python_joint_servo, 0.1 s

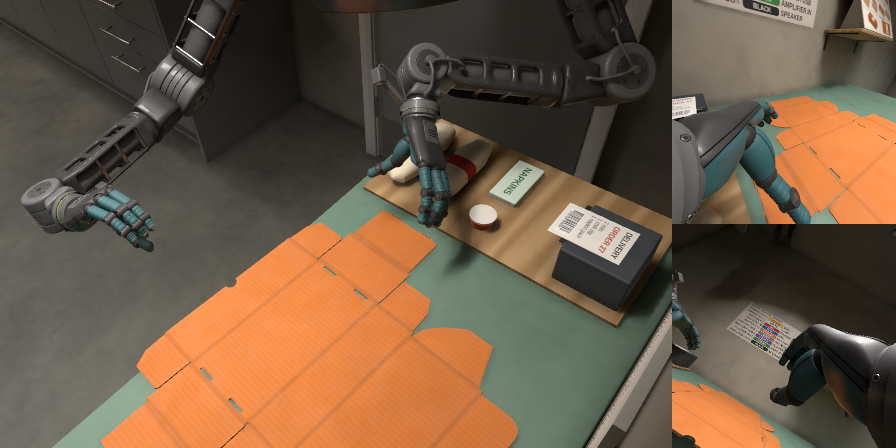R joints 2 33 27 73 133 -87 -91, 481 -442 965, 54 76 -37, 20 31 93, 40, tips 15 19 125, 21 74 126, 4 74 125, -12 75 122. L joints 38 26 -80 127 -12 -89 122, 419 -50 927, 37 -53 -76, -89 -45 -11, 96, tips 15 30 112, 21 -123 112, 4 -124 114, -13 -125 110. Torso joints 354. Base. Camera 1082 -128 1608, -67 -2 -74, 6 100 -8
right.servo_j([0.030, 0.568, 0.473, 1.275, 2.320, -1.517, -1.590])
right.gripper.move(0.040)
right.move_thumb(0.015, 0.019, 0.125)
right.move_index(0.021, 0.074, 0.126)
right.move_middle(0.004, 0.074, 0.125)
right.move_ring(-0.012, 0.075, 0.122)
left.servo_j([0.662, 0.456, -1.390, 2.218, -0.215, -1.557, 2.127])
left.gripper.move(0.096)
left.move_thumb(0.015, 0.030, 0.112)
left.move_index(0.021, -0.123, 0.112)
left.move_middle(0.004, -0.124, 0.114)
left.move_ring(-0.013, -0.125, 0.110)
torso.move(0.354)
base.move(0.000, 0.000, 0.000)

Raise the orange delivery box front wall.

right.servo_j([0.029, 0.570, 0.474, 1.273, 2.321, -1.520, -1.589])
right.move_thumb(0.015, 0.020, 0.125)
right.move_middle(0.004, 0.073, 0.125)
left.servo_j([0.661, 0.454, -1.391, 2.218, -0.217, -1.558, 2.128])
left.move_index(0.021, -0.124, 0.112)
left.move_ring(-0.013, -0.125, 0.109)
base.move(0.011, 0.011, -0.047)
